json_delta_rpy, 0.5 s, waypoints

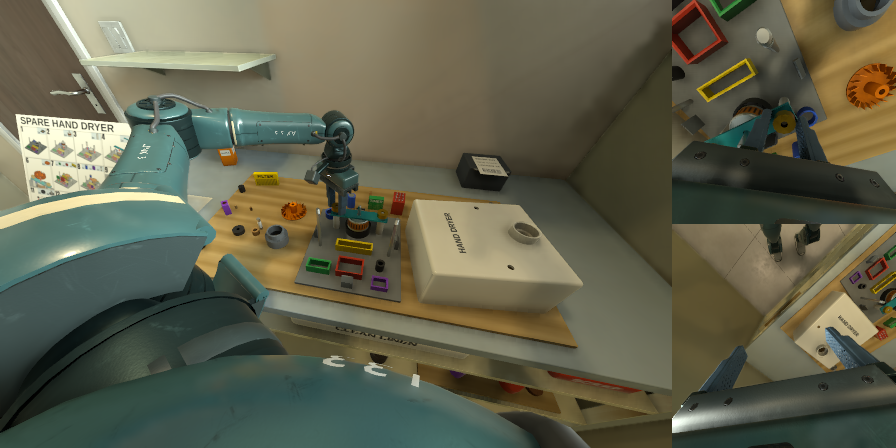R 391 -142 434, 0 0 -100, 0 100 0, 110. L 452 377 100, 1 0 -100, 18 98 1, 36. Base. Head 42 43. Camera 91 55 484, 54 49 -68, 67 -74 0

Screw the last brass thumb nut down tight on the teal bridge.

{"right": {"position": {"x": 0.1, "y": 0.0, "z": -0.1}, "rotation": {"roll": 0.0, "pitch": 0.1, "yaw": 0.0}}, "left": {"position": {"x": 0.5, "y": 0.0, "z": 0.9}, "rotation": {"roll": -0.6, "pitch": 0.1, "yaw": 55.1}}, "base": {"forward": -0.3, "left": 0.3, "turn_left": 0.0}, "head": {"pan": -0.9, "tilt": -0.4}}
